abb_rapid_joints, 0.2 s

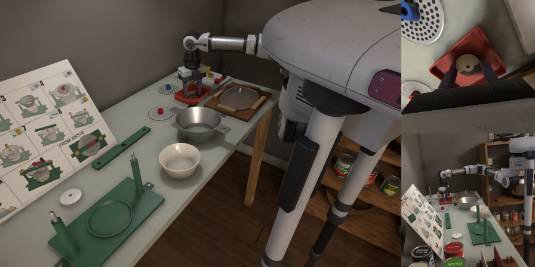R joints 48 100 -90 93 -81 89 -131, 787 -12 818, 1 0 -100, -7 -100 0, 53. Torso joints 499. Base. Camera -64 517 1360, 66 -44 -61, -56 -83 1
MoveAbsJ [48.0,99.8,-90.5,92.7,-80.6,88.7,-131.3], vmax, fine, tool0;
g_MoveTo 52.9;
Set_torso [499.4];
Set_base [0.0,0.0,0.0];

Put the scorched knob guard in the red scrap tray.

g_MoveTo 63.9;
Set_base [-0.1,-0.1,0.0];
